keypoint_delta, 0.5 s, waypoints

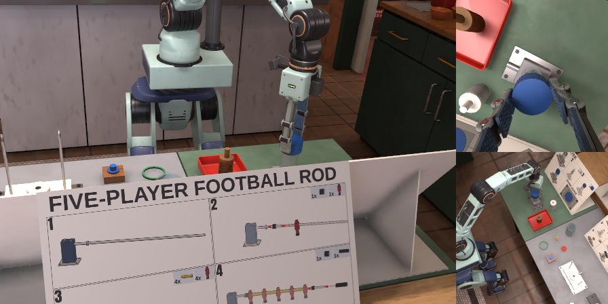R 196 560 1062, 0 100 -1, 52 0 85, 53. Camera 686, 4 50 87, 100 -7 0

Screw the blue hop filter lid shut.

R500500498475501569528500433
